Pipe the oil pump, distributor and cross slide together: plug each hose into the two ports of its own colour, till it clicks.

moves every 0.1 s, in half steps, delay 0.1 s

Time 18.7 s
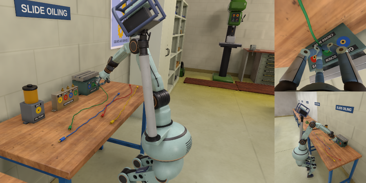C519 R421623656448583518415450485001t500497648i512506645m492500648e502530585

R470498512t500510495i496499498m513497494
R468494513501502502500t500512494i494500498m514497493
R467496509t500514493i490501497m515496492
R474500505t500513494i490503498m513497494
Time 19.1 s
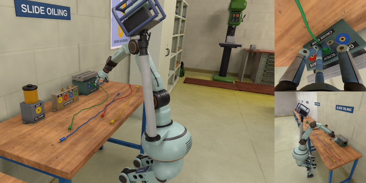C519 R417622658448583519415450485007t500494649i518501645m491500648e500532587

Rt500513494
hold
hold
R492506500t500507497i495501499m506499497
R503508495t500501500i500501500m499500500
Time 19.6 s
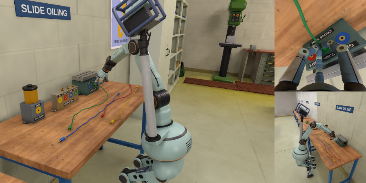C519 R417622658448583519415450486007t500492650i518502645m491500648e500532587

R511508493t500497500i502501500m498501500
R514506492t500495500i504501500m497502500
R513502493t500484500i509506500m493507499
R509492496t500483497i510510500m491509498
